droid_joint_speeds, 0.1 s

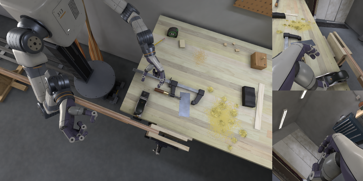R joints 14 38 18 141 -8 -76 109, 496 -443 391, 100 1 -3, 1 -97 25, 18, tips 16 22 106, 17 67 107, 6 43 74, -10 40 66, -21 39 59. L joints 50 9 -48 91 36 -61 75, 612 -130 142, -2 -76 -65, -100 -1 4, 74, tips 15 -2 124, 23 -92 125, 6 -91 125, -10 -40 66, -21 -39 60. Torso joints 736. Base. Camera 624 -417 862, -9 28 -95, 93 35 1

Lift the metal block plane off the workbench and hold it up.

[0.01, 0.00, -0.02, 0.00, -0.01, -0.01, 0.00, 0.86, 0.002, 0.018, -0.010, 0.005, -0.026, -0.011, 0.000, 0.000, 0.000, 0.000, 0.000, 0.000, 0.000, 0.000, 0.000, 0.08, -0.38, -0.35, -0.41, -0.42, -0.11, -0.03, 0.22, 0.000, 0.000, 0.000, 0.000, 0.000, 0.000, 0.000, 0.000, 0.000, 0.000, 0.000, 0.000, 0.000, 0.000, 0.000, 0.000, 0.000, 0.000, 0.00]
